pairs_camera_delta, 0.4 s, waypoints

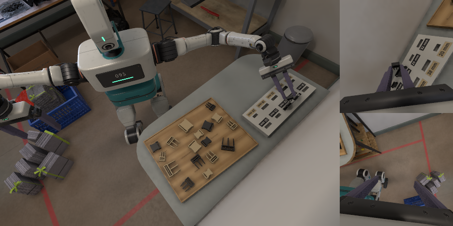R -520 74 718, 11 49 87, -97 25 -2, 128. L 543 -84 813, 52 84 18, -73 32 61, 27. Base. Camera 833, -11 -49 -87

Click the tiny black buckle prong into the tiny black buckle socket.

R: position x=+0 y=+0 z=+0 | L: position x=+42 y=-26 z=+10 rotation rx=-11.6 ry=-22.7 rz=-7.2 grip=-27 | base forward=+0 left=+0 turn_left=+0.0
